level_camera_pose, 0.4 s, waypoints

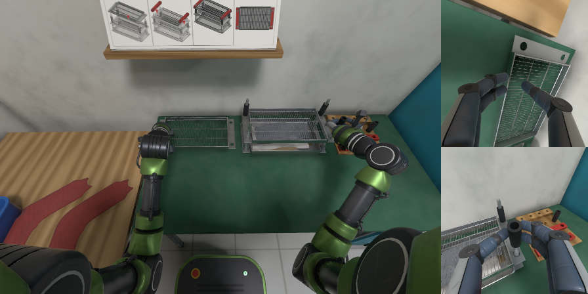R 436 527 478, 33 41 85, 94 -4 -34, 15, tips 0 -16 145, 12 16 146, -12 16 146. L -214 656 480, -5 93 37, -15 -38 91, 22, tips 0 20 146, 12 -18 147, -12 -19 146. Base. Head 0 55. Camera 1509, 0 82 57, 100 0 0
R609632369533541585594496466015t500500500i500500500m500500500 L446664370495593537485462591022t500500500i500500500m500500500 B500500500 E500500

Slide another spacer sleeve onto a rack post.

R609635369533541585594496466000t500508497i500495498m500492497 L446664370495593538485462591022
